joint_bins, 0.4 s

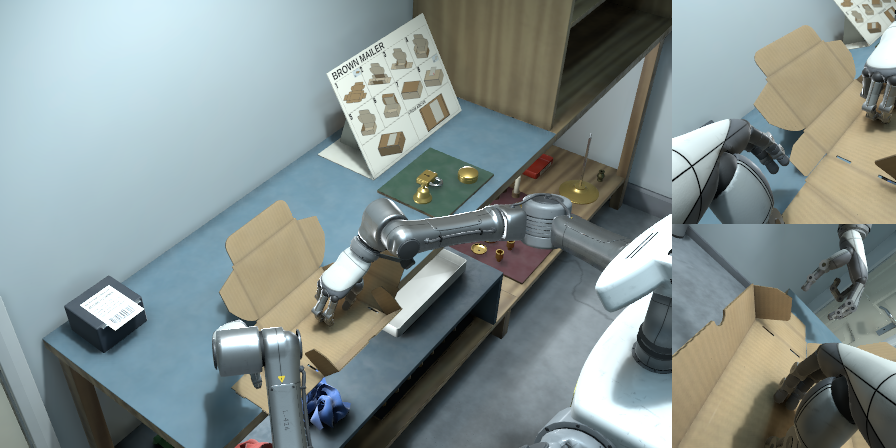R joints 60 40 -53 98 75 -60 -22, 690 -49 21, 19 0 -98, 16 99 3, 37, tips 14 24 134, 25 76 136, 7 77 135, -11 43 72. L joints 41 36 -15 106 52 -85 20, 697 204 85, 0 -21 -98, -91 41 -9, 74, tips 11 -6 134, 26 -97 136, 7 -96 135, -11 -44 71. Torso joints 621. Base. Camera -102 887 1289, 49 -59 -64, -78 -63 -2

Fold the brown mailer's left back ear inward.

128 128 128 128 128 128 128 110 128 128 128 128 129 128 128 128 128 128 128 128 140 124 122 98 132 139 109 183 128 128 128 128 128 128 128 128 128 128 128 128 128 128 128 128
